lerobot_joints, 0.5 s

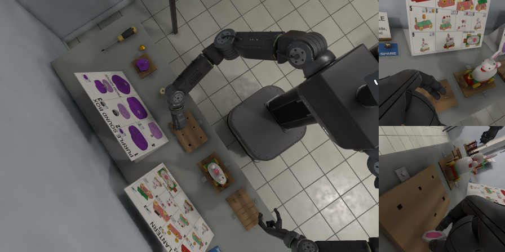R joints 26 44 -34 73 92 -56 -104, 537 -287 807, 41 1 -91, 0 100 1, 5, tips 13 26 104, 13 51 106, 5 36 57, -8 33 51, -17 33 46. L joints 37 72 -59 102 111 -45 24, 435 245 926, -38 -70 -61, -90 14 41, 52, tips 12 -7 105, 20 -71 106, 5 -72 105, -8 -33 55, -18 -33 50. Torso joints 782. Base. Camera 559 -168 2058, -5 -7 -100, -82 57 1
{"right_j1.pos": 25.7, "right_j2.pos": 44.4, "right_j3.pos": -34.1, "right_j4.pos": 72.8, "right_j5.pos": 91.7, "right_j6.pos": -55.8, "right_j7.pos": -104.0, "right_grip.pos": 7, "right_thumb_x.pos": 12.9, "right_thumb_y.pos": 25.7, "right_thumb_z.pos": 104.4, "right_index_x.pos": 13.5, "right_index_y.pos": 50.7, "right_index_z.pos": 106.0, "right_middle_x.pos": 5.2, "right_middle_y.pos": 36.5, "right_middle_z.pos": 57.0, "right_ring_x.pos": -8.5, "right_ring_y.pos": 33.3, "right_ring_z.pos": 51.0, "right_little_x.pos": -17.4, "right_little_y.pos": 33.1, "right_little_z.pos": 45.7, "left_j1.pos": 37.3, "left_j2.pos": 72.3, "left_j3.pos": -59.4, "left_j4.pos": 101.7, "left_j5.pos": 110.7, "left_j6.pos": -45.4, "left_j7.pos": 24.0, "left_grip.pos": 65, "left_thumb_x.pos": 12.2, "left_thumb_y.pos": -6.9, "left_thumb_z.pos": 104.7, "left_index_x.pos": 19.5, "left_index_y.pos": -71.4, "left_index_z.pos": 105.5, "left_middle_x.pos": 5.5, "left_middle_y.pos": -72.1, "left_middle_z.pos": 105.3, "left_ring_x.pos": -8.2, "left_ring_y.pos": -33.4, "left_ring_z.pos": 55.2, "left_little_x.pos": -17.7, "left_little_y.pos": -32.9, "left_little_z.pos": 49.9, "t1.pos": 782.5, "forward.pos": 0.0, "left.pos": 0.0, "turn_left.pos": 0.0}

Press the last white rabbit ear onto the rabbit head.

{"right_j1.pos": 26.4, "right_j2.pos": 48.0, "right_j3.pos": -33.8, "right_j4.pos": 81.1, "right_j5.pos": 90.2, "right_j6.pos": -57.2, "right_j7.pos": -95.9, "right_grip.pos": 0, "right_thumb_x.pos": 13.7, "right_thumb_y.pos": 36.5, "right_thumb_z.pos": 101.4, "right_index_x.pos": 15.2, "right_index_y.pos": 39.0, "right_index_z.pos": 102.4, "right_middle_x.pos": 5.2, "right_middle_y.pos": 36.6, "right_middle_z.pos": 53.6, "right_ring_x.pos": -8.5, "right_ring_y.pos": 34.2, "right_ring_z.pos": 48.3, "right_little_x.pos": -17.7, "right_little_y.pos": 34.1, "right_little_z.pos": 43.0, "left_j1.pos": 37.3, "left_j2.pos": 72.3, "left_j3.pos": -59.4, "left_j4.pos": 101.8, "left_j5.pos": 110.7, "left_j6.pos": -45.4, "left_j7.pos": 24.0, "left_grip.pos": 65, "left_thumb_x.pos": 12.2, "left_thumb_y.pos": -6.7, "left_thumb_z.pos": 104.7, "left_index_x.pos": 19.5, "left_index_y.pos": -71.7, "left_index_z.pos": 105.5, "left_middle_x.pos": 5.0, "left_middle_y.pos": -72.9, "left_middle_z.pos": 105.3, "left_ring_x.pos": -8.2, "left_ring_y.pos": -34.2, "left_ring_z.pos": 54.5, "left_little_x.pos": -18.0, "left_little_y.pos": -33.4, "left_little_z.pos": 49.8, "t1.pos": 782.5, "forward.pos": 0.0, "left.pos": 0.2, "turn_left.pos": 0.0}
